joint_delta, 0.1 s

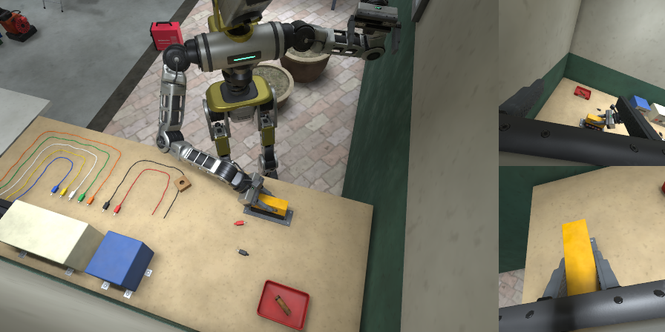R joints 32 22 -41 94 -128 57 -20, 521 -14 85, 42 63 -65, 84 -54 2, 36. L joints 20 71 52 132 -80 82 25, 330 314 537, 89 -41 -22, -40 -91 9, 110. Torso joints 463. Base. Camera 930 -175 1053, -51 11 -85, 24 97 -2

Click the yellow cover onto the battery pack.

R494500496496494489494464 L500499500500500500500500 B500500500
